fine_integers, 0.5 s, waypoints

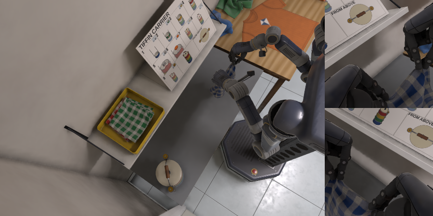R 393 -106 296, 5 31 -95, 95 29 14, 0, tips 14 38 125, 26 46 124, 6 50 125, -10 43 56, -22 42 51. L 394 14 295, 6 -26 -96, -94 31 -14, 0, tips 15 -39 126, 25 -51 126, 2 -49 124, -10 -43 56, -22 -42 51. Base. Camera 205 588 1484, 29 -21 -93, -82 -56 -13
39325,-10567,29580,-17405,-23949,-4273,0,1382,3783,12455,2554,4613,12428,589,5008,12511,-1022,4309,5598,-2193,4197,5115,39388,1432,29499,17522,-24544,3801,0,1480,-3924,12575,2503,-5066,12587,195,-4860,12449,-1006,-4333,5574,-2174,-4154,5067,0,0,0

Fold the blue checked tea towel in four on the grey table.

39328,-10581,30731,-17404,-23950,-4257,15,1766,6054,11534,2020,3763,12082,531,4016,11979,-1061,4252,5558,-2153,4192,5112,39318,1457,30658,17520,-24547,3792,0,1741,-6566,11496,2025,-3777,12014,467,-3971,11950,-1022,-4361,5557,-2098,-4073,5133,1,56,2
